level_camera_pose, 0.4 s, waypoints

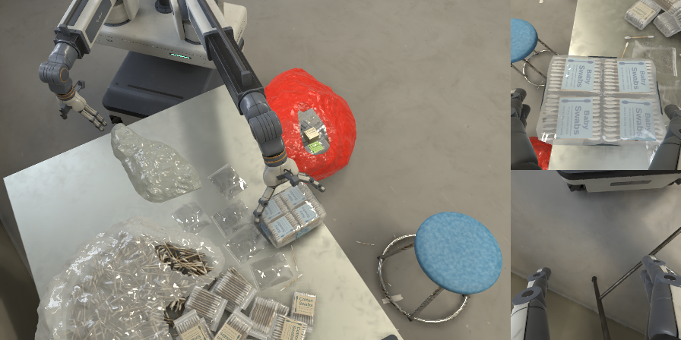R -609 1213 869, 0 100 0, 96 0 -27, 126, tips 0 -75 146, 12 74 147, -12 74 147. L 96 1027 456, 29 83 -48, -86 0 -51, 126, tips 0 99 128, 12 -97 132, -12 -96 132. Camera 1597, 0 88 48, 100 0 0
R348803467500600500596500473126t500500500i500500500m500500500 L524757364529583452414500449126t500500500i500500500m500500500

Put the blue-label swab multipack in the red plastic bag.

L524758363t500501499i500497498m500497498
